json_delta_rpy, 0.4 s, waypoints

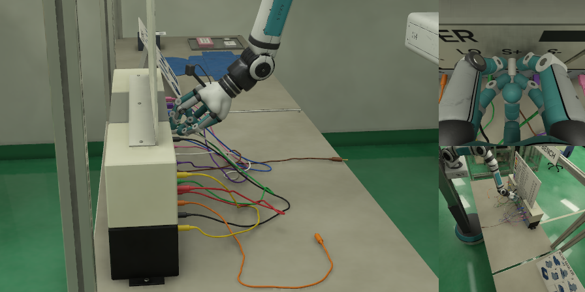R 640 -310 178, 76 1 -65, -52 -59 -62, 22, tips 0 -24 147, 23 -7 147, 5 10 145, 13 -17 93, -9 -2 144. Base. Camera 728 1259 716, -11 -93 -35, -99 12 0

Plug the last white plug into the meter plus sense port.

{"arm": {"position": {"x": 3.7, "y": -0.4, "z": -0.2}, "rotation": {"roll": 0.0, "pitch": -0.2, "yaw": 0.0}, "grip": 0.18, "thumb": {"thumb_x": 0.0, "thumb_y": -0.2, "thumb_z": 0.1}, "index": {"index_x": -0.1, "index_y": 0.2, "index_z": 0.0}, "middle": {"middle_x": 6.9, "middle_y": 9.3, "middle_z": 0.5}, "ring": {"ring_x": -0.3, "ring_y": -0.2, "ring_z": 0.3}, "little": {"little_x": -12.0, "little_y": -4.4, "little_z": 0.4}}, "base": {"forward": -0.1, "left": 0.0, "turn_left": 0.0}}
